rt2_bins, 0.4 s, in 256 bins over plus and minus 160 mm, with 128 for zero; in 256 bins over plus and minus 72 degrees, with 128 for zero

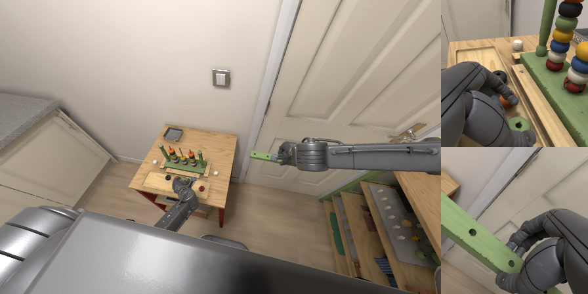R 459 -154 1097, 0 0 -100, 100 -2 0, 23, tips 13 21 104, 20 57 105, 6 57 105, -8 36 47, -18 35 43. L 398 274 839, 68 1 -73, 1 -100 0, 22, tips 13 -15 104, 13 -63 105, 5 -36 61, -9 -34 54, -19 -33 48. Base. Head 12 54. Camera 125 15 1581, 57 12 -81, 21 -98 0

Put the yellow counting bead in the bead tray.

0 128 128 128 128 128 128 228 128 128 128 128 128 128 128 128 128 128 128 128 128 128 128 172 146 168 128 128 128 185 128 128 128 128 128 128 128 128 128 128 128 129 129 128 129 128 128 128 128 128
